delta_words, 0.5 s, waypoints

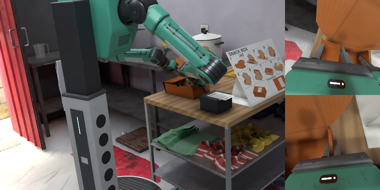R 299 598 1791, 49 74 45, 68 -1 -73, 9. L 167 539 1937, 61 70 36, 67 -22 -71, 55. Base. Camera 629, -3 32 95, 100 10 0

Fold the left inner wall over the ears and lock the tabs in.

R right 1 down 1 away 1 tipaway 0 close 4 L right 6 down 6 near 2 tipaway 10 tipleft 5 close 1 B500500500
